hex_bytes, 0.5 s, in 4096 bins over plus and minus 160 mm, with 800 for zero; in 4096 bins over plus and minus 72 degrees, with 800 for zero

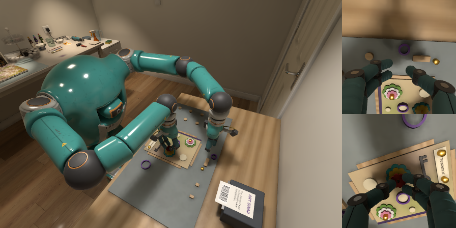R -26 584 434, 0 100 0, -74 0 68, 9, tips 0 -14 145, 12 14 146, -12 12 147. L 151 576 427, -1 100 0, -47 0 -88, 22, tips 0 20 145, 12 -19 147, -12 -19 147. Base. Camera 641, -2 67 74, 100 3 0

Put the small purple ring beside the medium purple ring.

800800800800800800FFF80080080080080080080080080091585A86C800800800D22800800800800800800800800800800800800
